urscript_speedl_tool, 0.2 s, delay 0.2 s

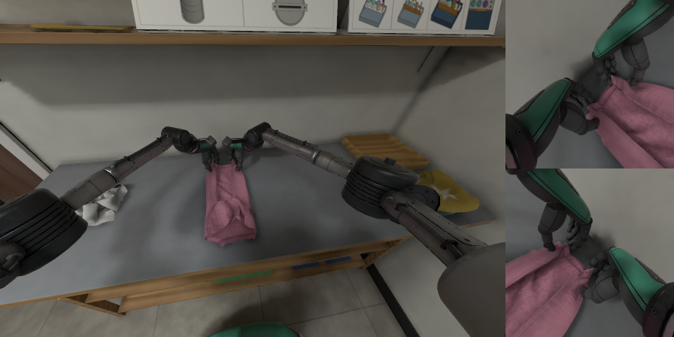R -62 465 529, -12 99 -8, -51 1 86, 34, tips 14 21 124, 21 69 125, 4 69 125, -12 70 121, -28 74 110. L -154 465 523, 15 99 -5, -25 -1 -97, 33, tips 14 -21 124, 21 -69 125, 4 -69 125, -13 -69 122, -28 -73 109. Base. Head -9 34. Camera 1282, 1 68 74, 100 -2 0

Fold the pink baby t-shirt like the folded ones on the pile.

speedl(in_tool([0.000, -0.006, 0.002, 0.00, 0.00, 0.00]), a=5) # right
rq_move(203) # right
set_thumb([0.000, 0.010, 0.001]) # right
set_index([0.000, -0.018, 0.000]) # right
set_middle([0.000, -0.016, 0.000]) # right
set_ring([0.000, -0.016, 0.000]) # right
set_little([0.000, -0.018, 0.000]) # right
speedl(in_tool([-0.001, 0.009, -0.001, 0.00, 0.00, 0.00]), a=5) # left
rq_move(204) # left
set_thumb([-0.001, -0.009, 0.001]) # left
set_index([0.000, 0.016, 0.000]) # left
set_middle([0.000, 0.016, 0.000]) # left
set_ring([0.000, 0.016, 0.000]) # left
set_little([0.000, 0.018, 0.000]) # left
set_base([0.000, 0.000, 0.00])
set_head([0.00, 0.00])
